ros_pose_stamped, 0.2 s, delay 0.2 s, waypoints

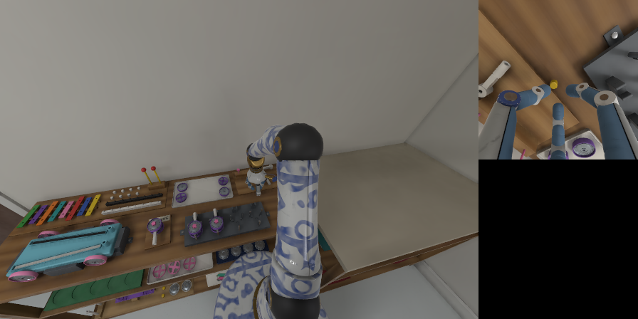R 503 -71 829, -1 -10 -100, -38 92 -9, 27, tips 0 -21 147, 19 11 146, -18 10 147. Base. Camera 22 132 1486, 73 -17 -66, -22 -98 0
pose: {position: {x: 0.5033, y: -0.0707, z: 0.8291}, orientation: {x: 0.191, y: -0.980, z: 0.048, w: 0.014}}
gripper: {position: 0.0266}
thumb: {thumb_x: 0.0000, thumb_y: -0.0213, thumb_z: 0.1467}
index: {index_x: 0.0186, index_y: 0.0107, index_z: 0.1464}
middle: {middle_x: -0.0183, middle_y: 0.0105, middle_z: 0.1467}
base: {forward: 0.0000, left: 0.0000, turn_left: 0.000}

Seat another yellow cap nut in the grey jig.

pose: {position: {x: 0.5006, y: -0.0824, z: 0.8251}, orientation: {x: 0.257, y: -0.966, z: -0.005, w: 0.001}}
gripper: {position: 0.0268}
thumb: {thumb_x: 0.0000, thumb_y: -0.0214, thumb_z: 0.1467}
index: {index_x: 0.0187, index_y: 0.0108, index_z: 0.1463}
middle: {middle_x: -0.0185, middle_y: 0.0105, middle_z: 0.1467}
base: {forward: 0.0000, left: -0.0008, turn_left: 0.001}
